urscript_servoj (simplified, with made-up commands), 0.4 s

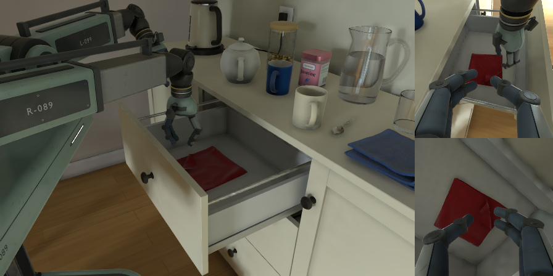R joints -54 85 184 1 -86 -104, 393 319 726, -3 -1 -100, -93 37 2, 34, tips 0 -26 146, 12 25 146, -12 25 146. L joints 65 93 33 43 -106 -22, 358 462 867, 49 -49 -72, -78 -62 -10, 21, tips 0 20 145, 12 -19 147, -12 -19 147. Torso joints 511. Camera 436 -549 1225, 3 87 -50, 100 -4 0
right: servoj([-0.9509, 1.4879, 0.184, 0.0173, -1.5084, -1.8142])
right: rq_move(187)
right: set_thumb([0.000, -0.026, 0.146])
right: set_index([0.012, 0.025, 0.146])
right: set_middle([-0.012, 0.025, 0.146])
left: servoj([1.1406, 1.6197, 0.033, 0.7452, -1.8524, -0.3787])
left: rq_move(212)
left: set_thumb([0.000, 0.020, 0.145])
left: set_index([0.012, -0.019, 0.147])
left: set_middle([-0.012, -0.019, 0.147])
set_torso([0.511])

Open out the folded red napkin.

right: servoj([-0.9607, 1.3630, 0.215, 0.0204, -1.3714, -1.9128])
right: set_index([0.012, 0.025, 0.147])
left: servoj([1.1746, 1.5719, 0.043, 0.8083, -1.9107, -0.5291])
left: rq_move(211)
left: set_thumb([0.000, 0.021, 0.146])
